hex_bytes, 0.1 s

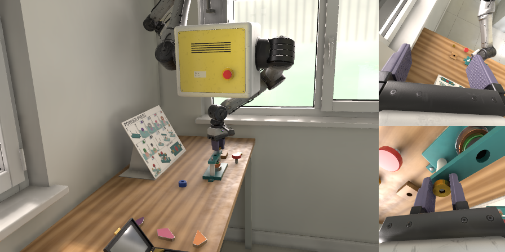R 118 516 1575, 0 100 0, -72 0 -70, 27. L -56 5 1904, 82 57 1, 2 0 -100, 94. Base. Camera 620, -1 25 97, 100 4 0

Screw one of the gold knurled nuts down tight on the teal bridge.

8008008008007FFAC7CF1800800800800800800000800800800
